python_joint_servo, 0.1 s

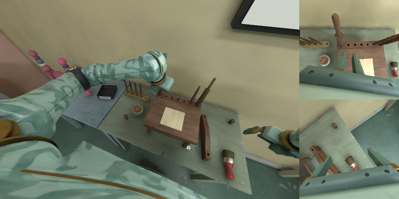R joints 17 61 -17 123 82 -109 -88, 428 -386 192, 32 -12 -94, -37 -93 -1, 110. L joints 72 33 -67 121 87 -116 -80, 486 89 294, 49 -13 -86, -26 -97 0, 19. Torso joints 338. Base. Head 21 52. Camera 136 27 648, 58 22 -79, 36 -93 0
right.servo_j([0.294, 1.071, -0.294, 2.140, 1.423, -1.900, -1.532])
right.gripper.move(0.110)
left.servo_j([1.261, 0.568, -1.173, 2.116, 1.522, -2.022, -1.390])
left.gripper.move(0.019)
torso.move(0.338)
base.move(0.000, 0.000, 0.000)
head.move(0.366, 0.904)

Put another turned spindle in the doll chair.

right.servo_j([0.292, 1.068, -0.296, 2.136, 1.417, -1.898, -1.535])
left.servo_j([1.185, 0.715, -1.109, 2.136, 1.488, -1.930, -1.533])
torso.move(0.340)
